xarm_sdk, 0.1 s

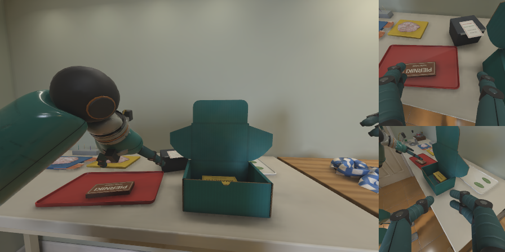R 457 -322 233, 43 74 -52, 86 -50 0, 30, tips 0 -24 146, 12 23 147, -12 23 147. L 528 198 123, 72 17 -67, 16 -98 -7, 126, tips 0 79 144, 12 -77 145, -12 -77 145. Base. Camera 200 9 255, 99 9 -9, 9 -100 0
right.set_servo_cartesian([456.9, -321.7, 233.0, 179.6, -58.5, 60.2])
right.set_gripper_position(202)
right.move_thumb(0.0, -24.0, 145.7)
right.move_index(11.5, 23.2, 146.9)
right.move_middle(-11.5, 23.2, 146.9)
left.set_servo_cartesian([527.9, 197.7, 122.9, -173.8, -47.3, 4.6])
left.set_gripper_position(850)
left.move_thumb(0.0, 78.7, 144.0)
left.move_index(11.5, -76.6, 145.0)
left.move_middle(-11.5, -77.4, 145.1)
base.move(0.0, 0.0, 0.0)

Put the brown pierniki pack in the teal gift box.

right.set_servo_cartesian([456.8, -321.8, 233.4, 179.6, -58.5, 60.2])
right.set_gripper_position(203)
right.move_thumb(0.0, -24.2, 145.7)
right.move_index(11.5, 23.4, 147.1)
right.move_middle(-11.5, 23.4, 147.1)
left.set_servo_cartesian([521.7, 250.7, 105.7, -174.5, -45.8, 8.1])
left.move_thumb(0.0, 78.6, 144.1)
left.move_index(11.5, -76.8, 145.3)
left.move_middle(-11.5, -77.3, 145.1)
base.move(0.0, -0.1, 0.0)
